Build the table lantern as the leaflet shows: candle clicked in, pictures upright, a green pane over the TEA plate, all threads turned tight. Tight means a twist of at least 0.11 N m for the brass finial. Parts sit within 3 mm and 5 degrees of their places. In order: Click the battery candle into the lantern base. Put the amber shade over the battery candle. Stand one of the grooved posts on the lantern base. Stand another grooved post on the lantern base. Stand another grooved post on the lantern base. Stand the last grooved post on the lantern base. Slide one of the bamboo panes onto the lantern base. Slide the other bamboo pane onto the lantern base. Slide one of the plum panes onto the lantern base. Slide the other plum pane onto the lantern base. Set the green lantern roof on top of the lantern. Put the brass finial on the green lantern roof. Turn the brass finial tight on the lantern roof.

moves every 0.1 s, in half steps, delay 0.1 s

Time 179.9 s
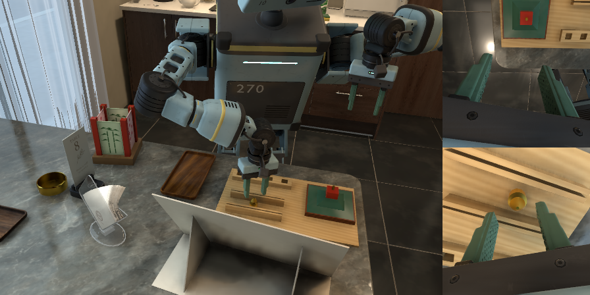C532 R528678468499600500403499476046e456596467 L596607473500600500411500545056e664561509

R503488508500564500500
R503490508500554500500e500498500
R502494505500538500500
R501496503500520500500
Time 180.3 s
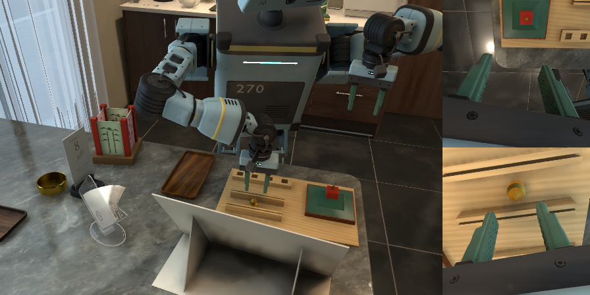C532 R529676470499600500402500521046e455597467 L596606473500600500411500545056e664561509

hold
hold
hold
R496514489498500499500
R492530479
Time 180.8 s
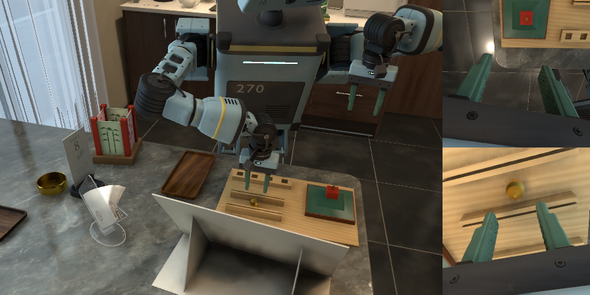C532 R529675470499600500403500524046e455597467 L596607473500600500411500545056e664561509

R492546483
R495554491
R499548497
R501534498e506514501
